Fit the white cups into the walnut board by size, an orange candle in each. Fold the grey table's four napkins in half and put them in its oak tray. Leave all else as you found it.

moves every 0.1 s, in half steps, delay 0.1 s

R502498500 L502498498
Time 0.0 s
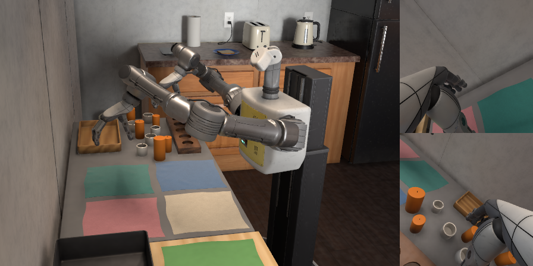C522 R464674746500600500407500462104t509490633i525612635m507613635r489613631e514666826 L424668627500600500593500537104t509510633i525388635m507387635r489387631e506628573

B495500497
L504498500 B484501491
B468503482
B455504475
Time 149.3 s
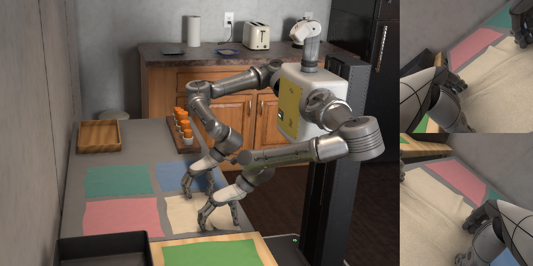C522 R502715616498600500403498478050t513518634i524584636m506584635r488584631e499647702 L519715570493600498597507522099t509506634i525391636m507391635r488391632e612623537

L509504504t500496501i500503501m500502501r500504500
L511504506t500493501i500506501m500504500r500506500
L513504506t499494501i500505501m500503500
L516506507t499495501
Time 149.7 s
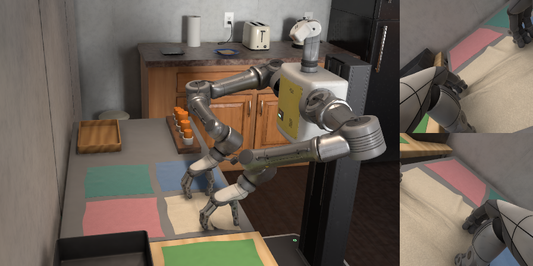C522 R502715616498600500403498478050t513518634i524584636m506584635r488584631e499647702 L521715570493600498597507522091t510501635i525394636m507394635r489395632e613622537

L514506508t499498500m500501500r500502500
L516506509t499503499
L516506511t498506498i500499499m500500501
Rt499495500 L516508511t498509498i500498499m500499500
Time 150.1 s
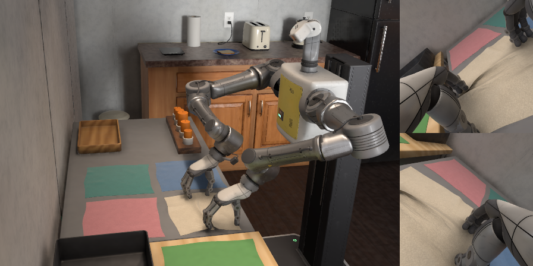C522 R502715616498600500403498478050t513518634i524584636m506584635r488584631e499647702 L523715571494600498597507522082t511493636i525396637m507395635r489398632e615621537

L516508509r500501500
L516508507i500499500m500501500r500502500
L513508506m500501500
Lt498511498
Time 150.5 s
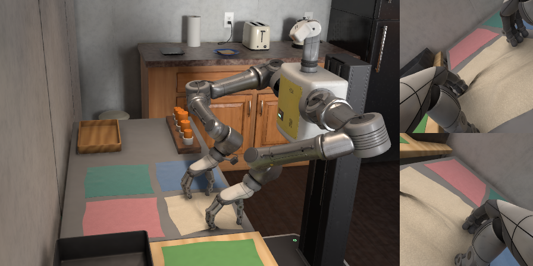C522 R502715616498600500403498478050t513518634i524584636m506584635r488584631e499647702 L525715572493600498597507522082t511492636i525394636m507395635r489399632e616620537

hold
L507508503
hold
Li500501500r500501500
L507506503
L505504503500498500500
L505498503m500501500
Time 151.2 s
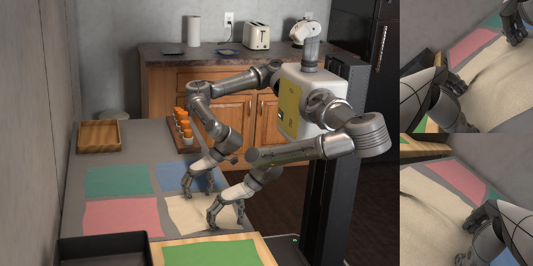C522 R502715616498600500403498478050t513518634i524584636m506584635r488584631e499647702 L526715572493600498597507522082t511493636i525395636m507395635r489400632e616620537

Rt499495500 L502490502500500498500
L500482502501500496500
L498478502501500494500t500503499i500497499m500496500r500491500
L498478502501500496500t500503500i500496500
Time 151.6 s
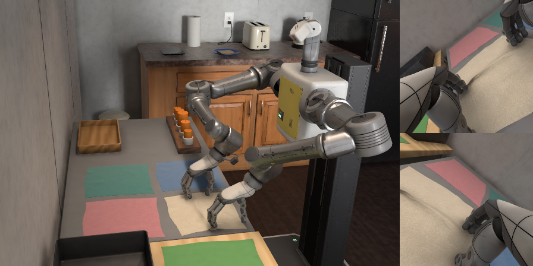C522 R502715616498600500403498478050t513518634i524584636m506584635r488584631e499647702 L527714572495600499597505523091t510503634i525395636m507396635r489400632e617619537

L500482502501500496500
L500488502t500501500i500499500
L500492502
hold
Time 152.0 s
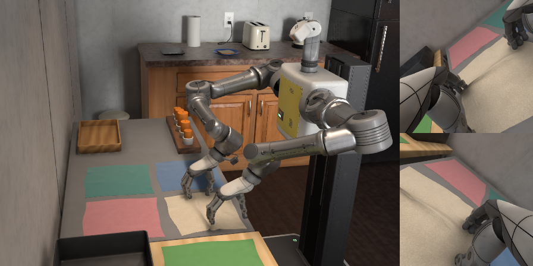C522 R502715616497600500403498478050t513518634i524584636m506584635r488584631e499647702 L526710572499600500597501523098t509506634i525392636m507392635r489391632e617618538

Rt499496500
hold
Lt500499500i500501500m500502500r500501500
L500500502t501495500i500505500m500505500r500504500
L496500501t501492500i500508500m500508500r500508500
L492498500t502490500i500510500m500510500r500510500
